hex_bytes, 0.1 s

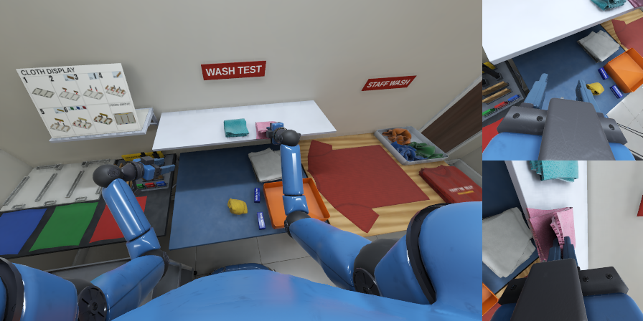R 149 561 642, -18 52 84, -10 -85 51, 8. L -333 576 427, 42 62 66, 85 0 -53, 58. Base. Head -6 52. Camera 1761, 0 79 62, 100 0 0

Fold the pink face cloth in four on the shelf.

7FE8067FF7C180780CC0D800800800800800800620800800800800800
